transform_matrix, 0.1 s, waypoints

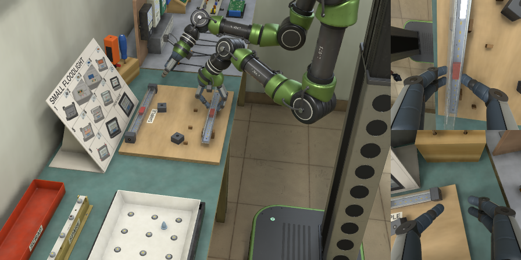R 628 -210 92, 52 -6 -85, -12 -99 0, 44, tips 0 -31 145, 12 30 146, -12 30 146. L 419 -3 85, -7 0 -100, 100 -1 -7, 20, tips 0 15 142, 12 -22 147, -12 -22 147. Base. Camera 226 1437 1062, 14 -79 -60, -99 -17 0
right matrix: 0.845 -0.118 0.522 0.628 -0.100 -0.993 -0.062 -0.210 0.526 0.000 -0.851 0.092; gripper: 0.044; thumb: 0.000 -0.031 0.145; index: 0.012 0.030 0.146; middle: -0.012 0.030 0.146
left matrix: 0.009 0.998 -0.067 0.419 1.000 -0.009 0.003 -0.003 0.003 -0.067 -0.998 0.085; gripper: 0.020; thumb: 0.000 0.015 0.142; index: 0.012 -0.022 0.147; middle: -0.012 -0.022 0.147
base: 0.000 0.000 0.000

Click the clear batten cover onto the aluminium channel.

right matrix: 0.843 -0.112 0.526 0.628 -0.096 -0.994 -0.058 -0.210 0.530 -0.002 -0.848 0.092
left matrix: 0.004 0.998 -0.059 0.423 1.000 -0.003 0.012 -0.003 0.012 -0.059 -0.998 0.093; gripper: 0.005; thumb: 0.000 -0.011 0.129; index: 0.012 0.005 0.136; middle: -0.012 0.005 0.136
